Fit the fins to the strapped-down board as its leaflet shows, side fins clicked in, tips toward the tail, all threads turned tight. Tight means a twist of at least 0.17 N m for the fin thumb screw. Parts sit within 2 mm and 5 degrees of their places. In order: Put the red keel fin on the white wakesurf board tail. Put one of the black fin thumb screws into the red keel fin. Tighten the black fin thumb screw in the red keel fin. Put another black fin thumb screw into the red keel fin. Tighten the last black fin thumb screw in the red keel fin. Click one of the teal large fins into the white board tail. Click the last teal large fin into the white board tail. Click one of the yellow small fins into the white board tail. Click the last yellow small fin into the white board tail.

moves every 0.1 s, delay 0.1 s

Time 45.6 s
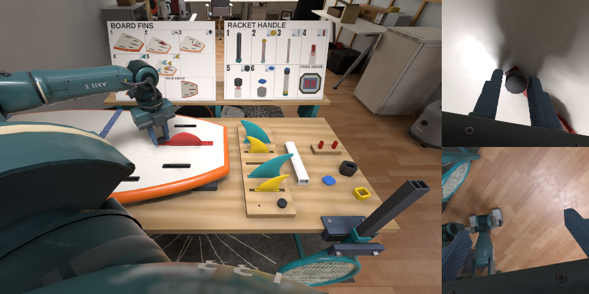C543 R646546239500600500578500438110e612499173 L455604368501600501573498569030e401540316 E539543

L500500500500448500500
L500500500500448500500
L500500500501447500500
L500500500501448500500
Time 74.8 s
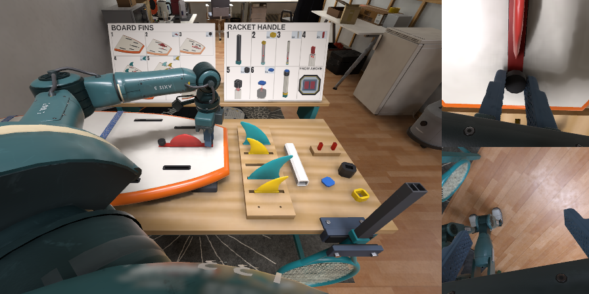C543 R646548239500600500578500438110e612499172 L494606368501600501528499596023e425549336 E539543

L500500500500555500500
L500500500500555500500
L500501500500555501500
L500501500500555501500
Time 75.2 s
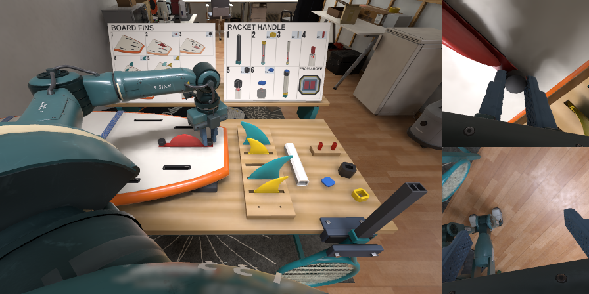C543 R646548239500600500578500438110e612499172 L494606368501600501590498544023e425548336 E539543

L500501500500555501500
L500501500499555501500
L500501500499555501500
L500501500500555501500
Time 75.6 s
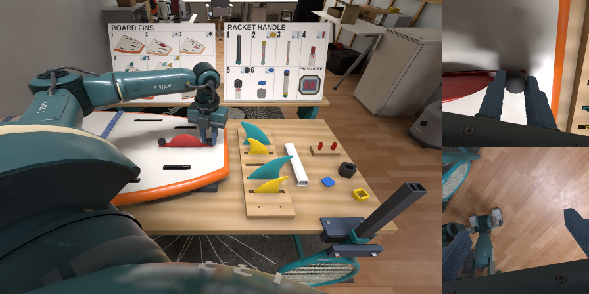C543 R646548239500600500578500438110e612499172 L494606368501600501593499463023e425548336 E539543

L500501500500551500500e499496500
L500501500500532500500
hold
hold
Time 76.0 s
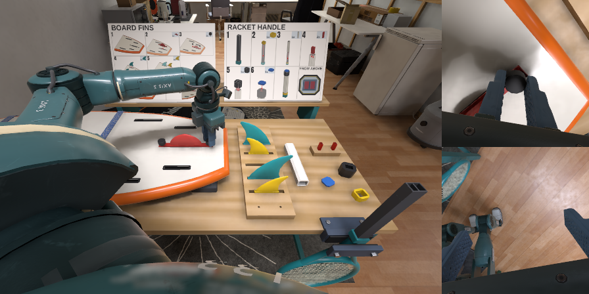C543 R646548239500600500578500438110e612499172 L494606368501600501556500417023e425547336 E539543

hold
L500501500500500500510
L500501500500500500507
hold
hold
